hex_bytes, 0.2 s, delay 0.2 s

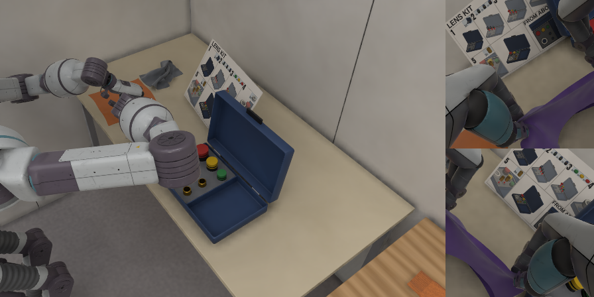R -234 1151 1176, -1 100 -1, 71 1 70, 0, tips 17 48 153, 28 62 154, 6 63 154. L -341 1150 1318, -1 100 0, -87 -1 -48, 0, tips 21 -47 154, 26 -65 155, 6 -60 154. Base. Camera 1263, 1 72 70, 100 -2 0

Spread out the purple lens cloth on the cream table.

7EC8BC87A800800800FFF8008008008008008008008008007D373D87A800800800FF9800800800800800800800800800800800800
